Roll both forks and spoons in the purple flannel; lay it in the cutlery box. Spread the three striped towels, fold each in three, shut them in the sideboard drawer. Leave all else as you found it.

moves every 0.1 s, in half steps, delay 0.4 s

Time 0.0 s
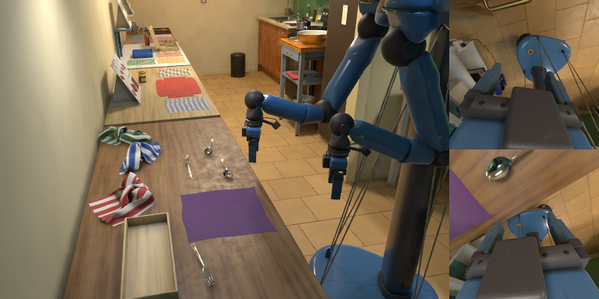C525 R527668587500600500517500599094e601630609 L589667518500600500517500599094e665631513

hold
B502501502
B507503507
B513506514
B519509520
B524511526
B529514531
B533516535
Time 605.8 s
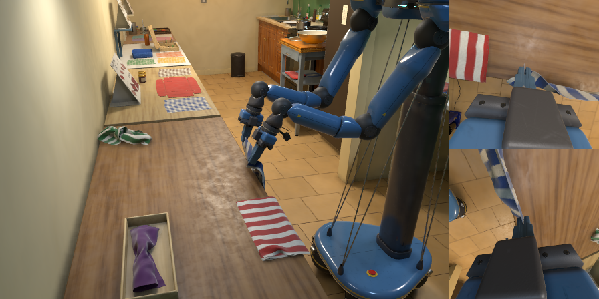C525 R518668623472596494406472481002e608629655 L522666567453588490480500598003e629631568

R491512498500500497500 L488514499501500498500
R497504500 L496504499
hold
hold
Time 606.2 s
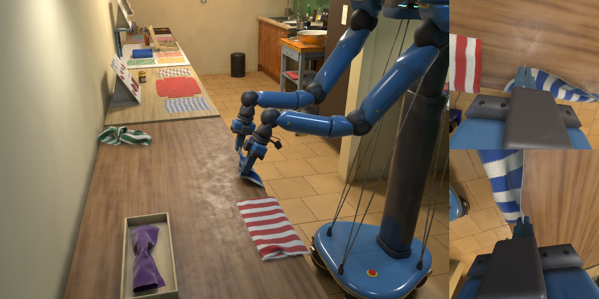C525 R512678622479598496404479481002e600624652 L515675566458591492481500598003e620626567

hold
hold
hold
R501500498
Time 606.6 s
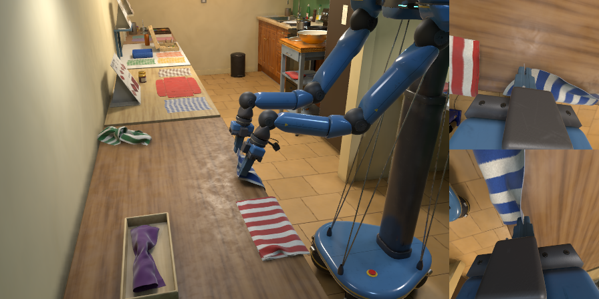C525 R511679622479598495404479481002e598622652 L514676566459591492481500598003e618625567

R500500497
hold
R500498500
hold
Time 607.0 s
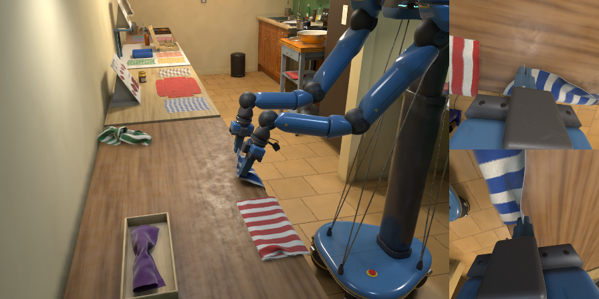C525 R511679622480598495404479481002e598622652 L514676565459591492481500598003e619625567

hold
hold
hold
hold
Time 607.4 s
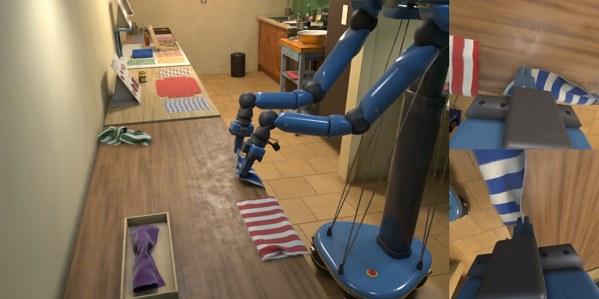C525 R511679622479598495404479481002e598622652 L514676565459591492481500598003e619625567

hold
hold
hold
B502500500
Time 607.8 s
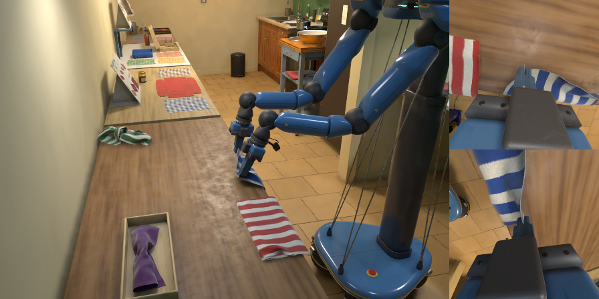C525 R511679622480598495404479481002e598622652 L514676566459591492481500598003e619625567

B504500500
B507500500
B511500500
B514500500
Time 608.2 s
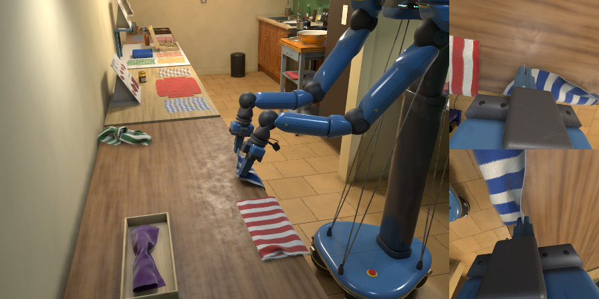C525 R511679622479598495404479481002e598622652 L514676565459591492481500598003e618625567

B516500500
B518500500
B521500501
B523500501
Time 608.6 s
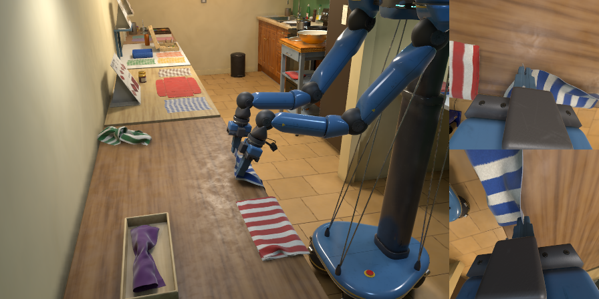C525 R507679621479598495404479481002e595622651 L511676565459591492481500598003e616625566

B525500500
B527500500
B529500500
B531500500
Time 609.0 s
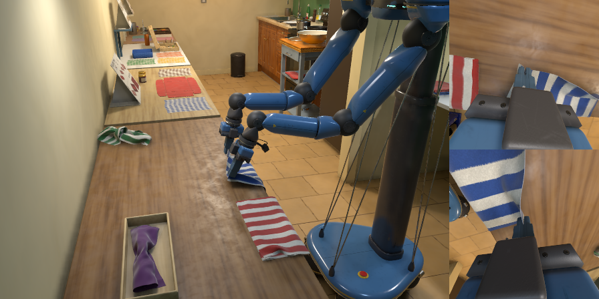C525 R499679619479598495404479481002e587622650 L502676563459591492481500598003e608625565

B532500500
B532500501
B533500501
B534500500
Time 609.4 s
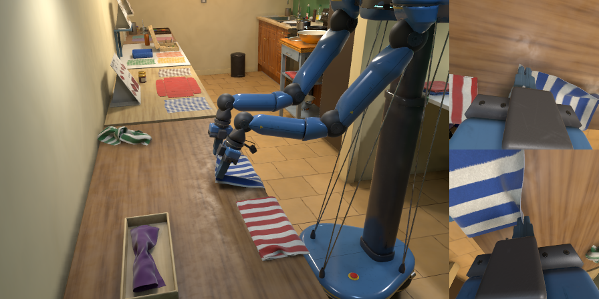C525 R487679617479598495404479481002e575622647 L490676561459591492481500598003e596625562

B534500500
B533500500
B533500500
B532500500
